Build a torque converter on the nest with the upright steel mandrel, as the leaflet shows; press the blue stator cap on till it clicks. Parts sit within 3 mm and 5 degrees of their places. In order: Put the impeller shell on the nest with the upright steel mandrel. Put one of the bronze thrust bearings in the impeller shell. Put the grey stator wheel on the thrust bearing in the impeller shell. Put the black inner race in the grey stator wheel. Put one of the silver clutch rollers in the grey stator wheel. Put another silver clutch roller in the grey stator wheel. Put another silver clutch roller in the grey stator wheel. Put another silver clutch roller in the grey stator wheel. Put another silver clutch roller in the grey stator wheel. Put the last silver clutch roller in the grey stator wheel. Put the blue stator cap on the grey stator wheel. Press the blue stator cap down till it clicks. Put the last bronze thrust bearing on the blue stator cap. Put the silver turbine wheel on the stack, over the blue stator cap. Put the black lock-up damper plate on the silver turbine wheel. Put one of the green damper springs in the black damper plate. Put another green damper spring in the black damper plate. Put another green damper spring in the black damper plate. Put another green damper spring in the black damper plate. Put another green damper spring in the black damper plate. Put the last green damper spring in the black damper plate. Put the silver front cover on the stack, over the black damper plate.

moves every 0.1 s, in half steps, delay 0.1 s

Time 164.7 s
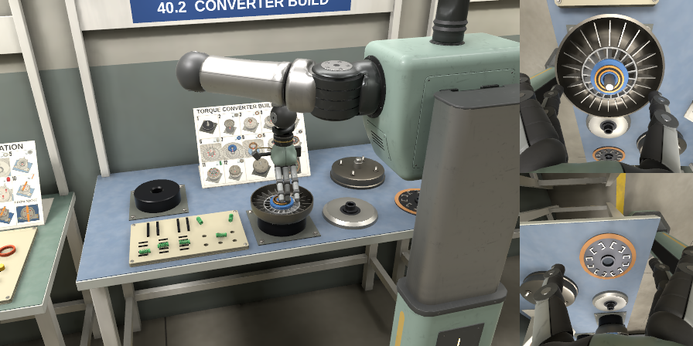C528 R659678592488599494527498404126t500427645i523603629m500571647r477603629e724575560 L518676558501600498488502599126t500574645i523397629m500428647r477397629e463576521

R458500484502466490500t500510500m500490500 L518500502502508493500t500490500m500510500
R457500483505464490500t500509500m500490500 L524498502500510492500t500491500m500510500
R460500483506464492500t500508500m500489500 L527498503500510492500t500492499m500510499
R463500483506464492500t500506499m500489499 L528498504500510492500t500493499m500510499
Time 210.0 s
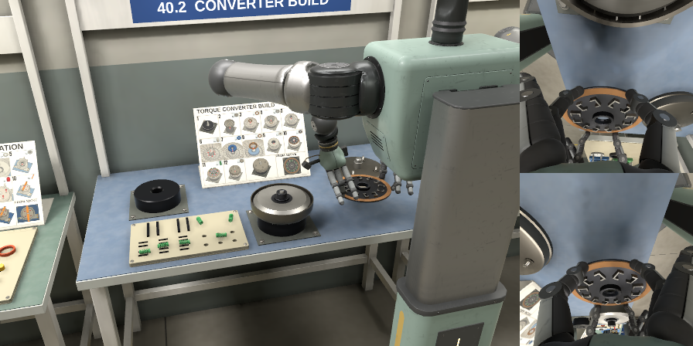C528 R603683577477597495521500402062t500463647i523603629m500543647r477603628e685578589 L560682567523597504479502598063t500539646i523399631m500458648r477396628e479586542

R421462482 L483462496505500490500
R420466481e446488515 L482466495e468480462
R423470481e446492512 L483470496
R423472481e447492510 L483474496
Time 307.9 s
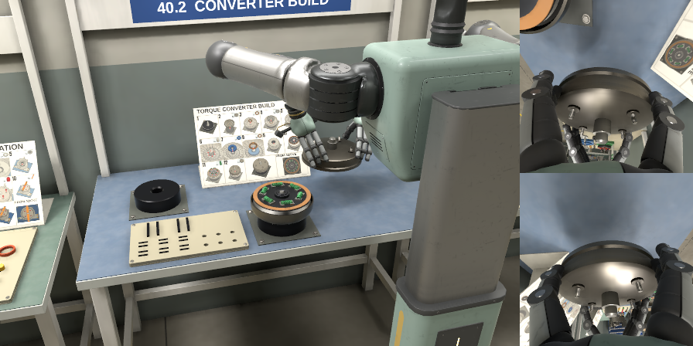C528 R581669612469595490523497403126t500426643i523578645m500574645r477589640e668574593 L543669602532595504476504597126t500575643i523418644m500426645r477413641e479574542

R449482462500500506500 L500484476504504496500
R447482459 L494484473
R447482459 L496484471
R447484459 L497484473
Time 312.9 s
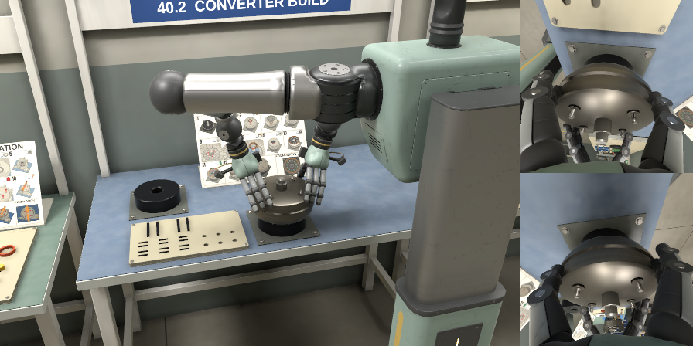C528 R535682563470595492517497402126t500426643i523578645m500574645r477589640e623587587 L498681556534594503482504598126t500575643i523418644m500427645r477414641e454579490

hold
hold
hold
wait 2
R488492492t500512503m500483504r500498501 L514498501t500488503m500516504r500503501
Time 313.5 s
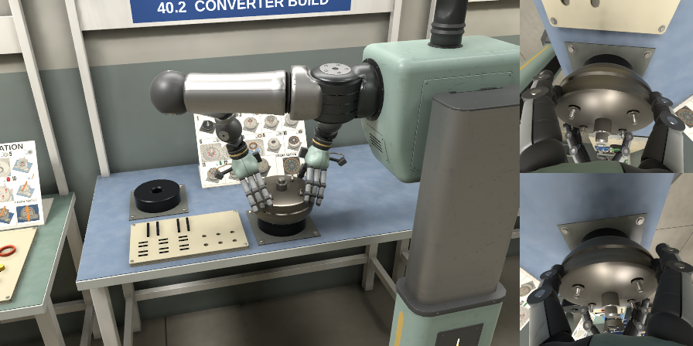C528 R535682563470595492517497402126t500426643i523578645m500574645r477589640e623587587 L498681556534594503482504598126t500575643i523418644m500427645r477413641e454579490

R499492496t500499500m500500501r500500501 L503498497t500501500m500500501r500500501
R516492499m500501500 L486498494m500499500
R532488503m500501500 L469492490t500501500m500499500r500501500
R541468506t500499501i500503499m500501500r500502499 L465468489i500495497m500499500r500496497
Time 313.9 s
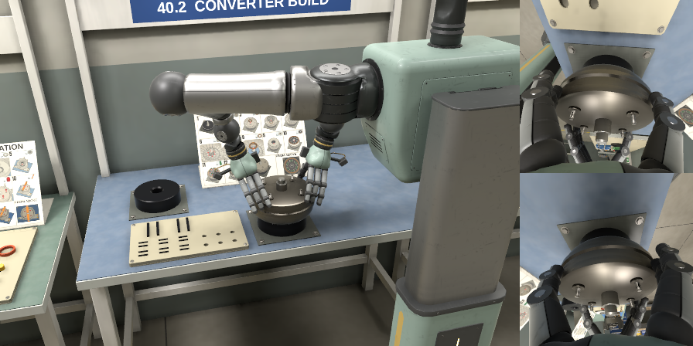C528 R536681563468594491517497402126t500424643i523578645m500574645r477589640e626587588 L496681555535594503483503598126t500576643i523418644m500426646r477412641e454579489

R538442506t500500501i500513493m500499500r500508494 L471440492t500499501i500489493m500501500r500487491
R531422504t500501501i500516491m500498501r500509493e526446511 L478420493t500498502i500484490m500502501r500487491
R527414503t500502501i500515490r500508494 L479412495i500486490
R521426502t500502501i500513491m500498501r500507494 L485424495i500490492
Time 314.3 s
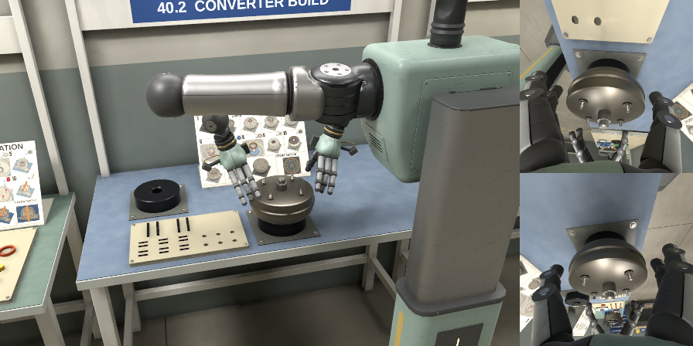C528 R543670565468594491517497402126t500424644i523588640m500574645r477594636e634580591 L489670554535593503483503599126t500576644i523409638m500427646r477407637e453577482

R515446502i500509493r500505496 L489446497i500494495r500496497
R508472500i500506495 L494472497i500496497r500496496
R504490502r500504496 Lt500499500
Ri500504496r500502498 L503498500i500499499r500496496
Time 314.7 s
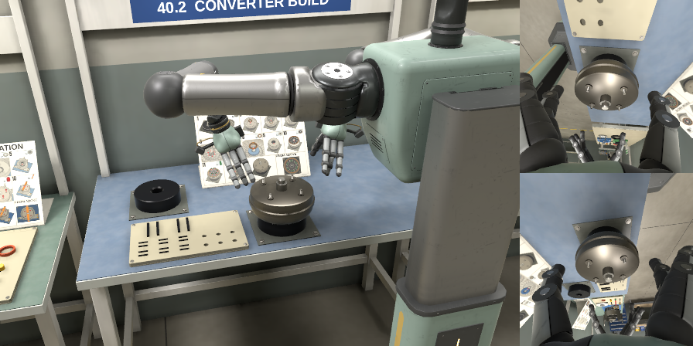C528 R547659565468594491517497402126t500426645i523599632m500572646r477601631e638573592 L486658553535594503483503599126t500574645i523398630m500427646r477402633e453576479

Ri500504496r500502498 Lr500496496
R503498497r500503497 Lr500496497
Li500498498
R504498496 L504496496
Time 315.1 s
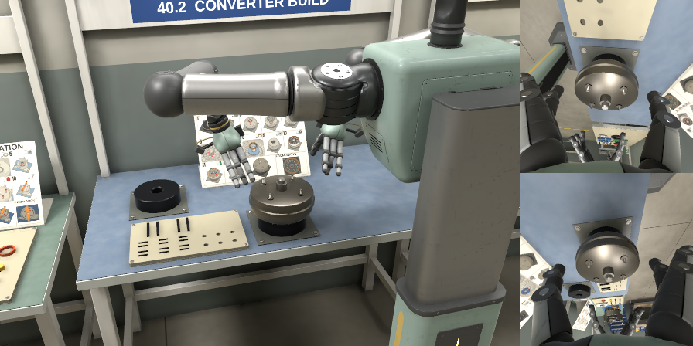C528 R546658565468594491517497402126t500426645i523599632m500572646r477601631e638573592 L486659553535594503483503599126t500574645i523399631m500427646r477403634e453576480

R504498496 L506496497i500497497r500496496
hold
R504498499 Lr500496497
Lr500498498
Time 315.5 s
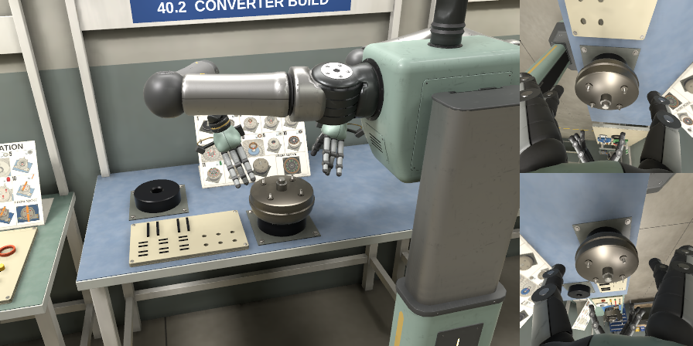C528 R547658565468594491517497402126t500426645i523599632m500572646r477601631e638573592 L486658553535594503483503599126t500574645i523400631m500427646r477401632e453576479

Lr500496497
Lr500498498
Lr500499499
hold
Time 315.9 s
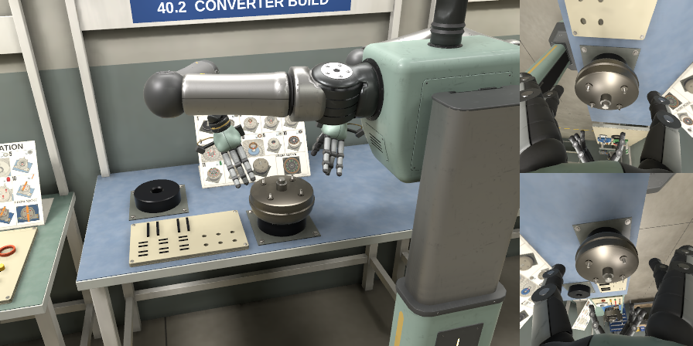C528 R547658565468594491517497402126t500426645i523599632m500572646r477601631e639573592 L486658553535594503483503599126t500574645i523400631m500427646r477397629e453576479

Lr500498498
hold
hold
hold
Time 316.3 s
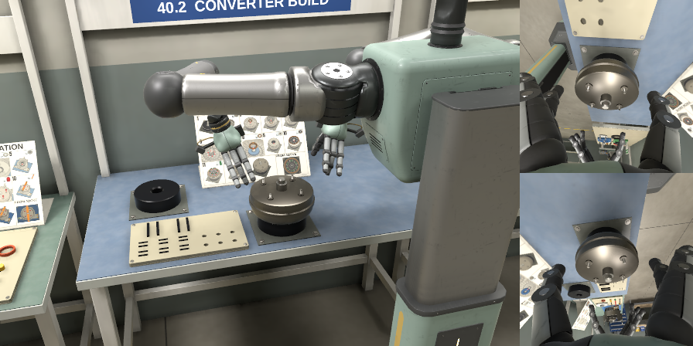C528 R547658565468594491517497402126t500426645i523599632m500572646r477601631e638573592 L486658553535594503483503599126t500574645i523400631m500427646r477399631e453576479

hold
hold
hold
hold
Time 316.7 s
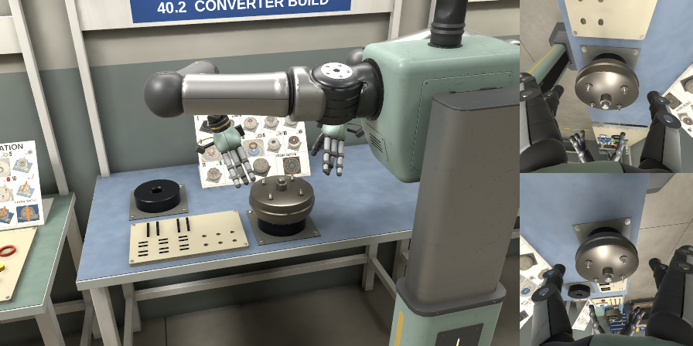C528 R547658565468594491517497402126t500426645i523599632m500572646r477601631e638573592 L486658553535594503483503599126t500574645i523400631m500427646r477399631e453576479

done
